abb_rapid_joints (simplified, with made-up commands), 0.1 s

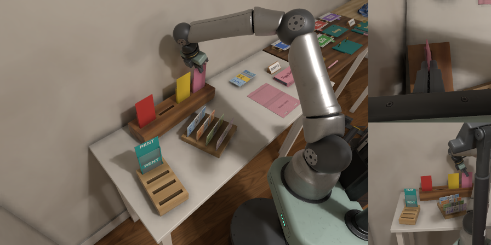R joints -101 -45 -124 83 -62 86 -58, 379 -479 172, -33 -33 -88, -70 72 0, 1. Torso joints 441. Base. Camera 464 369 726, -1 -69 -73, -100 2 -1
MoveAbsJ [-101.4,-44.6,-123.7,82.5,-62.4,86.5,-58.4], v10, fine, tool0;
g_MoveTo 1.0;
Set_torso [440.9];
Set_base [0.0,0.0,0.0];

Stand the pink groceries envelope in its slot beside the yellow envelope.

g_MoveTo 26.0;
